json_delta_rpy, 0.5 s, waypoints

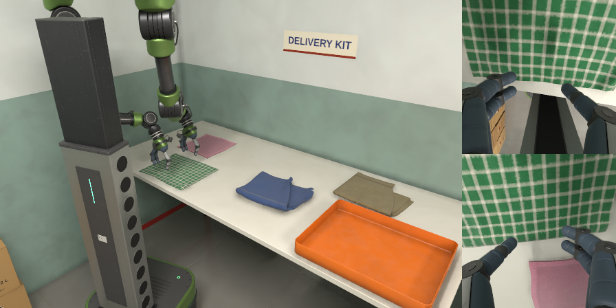R 467 -80 880, 2 7 -100, 27 96 7, 63, tips 0 -41 146, 12 40 147, -12 40 146. L 268 -24 881, 2 6 -100, -27 -96 -7, 64, tips 0 41 146, 12 -40 147, -12 -40 147. Base. Camera -1073 -1008 1704, 83 37 -43, 40 -92 -2

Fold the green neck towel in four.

{"right": {"position": {"x": 3.7, "y": -1.7, "z": -1.8}, "rotation": {"roll": 0.1, "pitch": 0.2, "yaw": 0.0}, "thumb": {"thumb_x": 0.0, "thumb_y": -0.1, "thumb_z": 0.0}, "index": {"index_x": 0.0, "index_y": 0.6, "index_z": 0.0}, "middle": {"middle_x": 0.0, "middle_y": 0.3, "middle_z": 0.0}}, "left": {"position": {"x": 3.9, "y": -1.9, "z": -0.9}, "rotation": {"roll": 0.1, "pitch": 0.1, "yaw": 0.0}, "thumb": {"thumb_x": 0.0, "thumb_y": 0.3, "thumb_z": 0.0}, "index": {"index_x": 0.0, "index_y": -0.4, "index_z": 0.0}, "middle": {"middle_x": 0.0, "middle_y": -0.5, "middle_z": 0.0}}, "base": {"forward": 0.4, "left": -0.5, "turn_left": 0.0}}
